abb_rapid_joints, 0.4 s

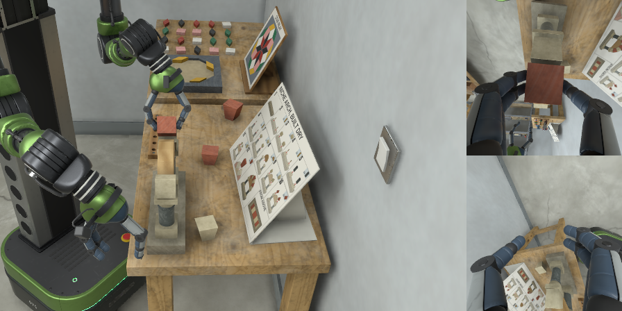R joints 18 26 89 31 -72 139, 692 -351 1017, 22 3 -97, -90 -39 -22, 61, tips 0 -39 145, 12 38 146, -12 38 146. L joints -30 -3 128 -30 -89 -111, 472 37 1018, 26 -30 -92, 77 64 0, 45, tips 0 31 145, 12 -31 146, -12 -31 147. Torso joints 693. Base. Camera 1202 -766 1772, -42 66 -62, 81 58 7
T_ROB_R: MoveAbsJ [18.3,25.5,89.1,31.5,-71.7,139.2], vmax, fine, tool0;
T_ROB_R: g_MoveTo 60.6;
T_ROB_R: Set_thumb [0.0,-39.4,145.0];
T_ROB_R: Set_index [11.5,38.3,146.4];
T_ROB_R: Set_middle [-11.5,38.2,146.3];
T_ROB_L: MoveAbsJ [-30.1,-2.9,127.9,-30.0,-89.1,-111.1], vmax, fine, tool0;
T_ROB_L: g_MoveTo 44.6;
T_ROB_L: Set_thumb [0.0,30.9,145.0];
T_ROB_L: Set_index [11.5,-30.8,146.4];
T_ROB_L: Set_middle [-11.5,-30.8,146.6];
Set_torso [692.5];
Set_base [0.0,0.0,0.0];

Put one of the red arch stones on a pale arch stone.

T_ROB_R: g_MoveTo 61.0;
T_ROB_R: Set_thumb [0.0,-39.6,145.1];
T_ROB_R: Set_index [11.5,38.7,146.4];
T_ROB_R: Set_middle [-11.5,38.6,146.3];
T_ROB_L: MoveAbsJ [-29.5,-3.1,126.9,-29.1,-88.3,-110.6], vmax, fine, tool0;
T_ROB_L: g_MoveTo 29.8;
T_ROB_L: Set_thumb [0.0,16.3,141.1];
T_ROB_L: Set_index [11.5,-17.9,143.5];
T_ROB_L: Set_middle [-11.5,-17.9,143.6];
